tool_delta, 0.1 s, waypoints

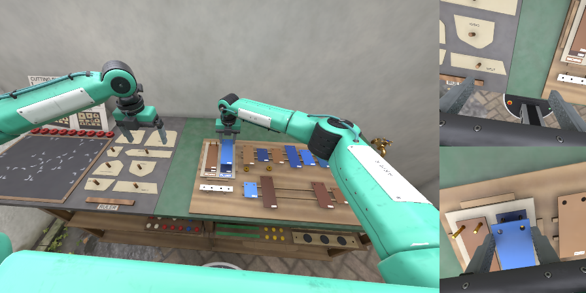R 39 551 561, 0 100 0, 100 0 -7, 53. L -250 376 392, 0 100 0, 100 0 -7, 110. Base. Camera 1449, 0 72 69, 100 0 0

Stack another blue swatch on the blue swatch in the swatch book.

R501500508500500499489 L500500500500500500500 B500500500
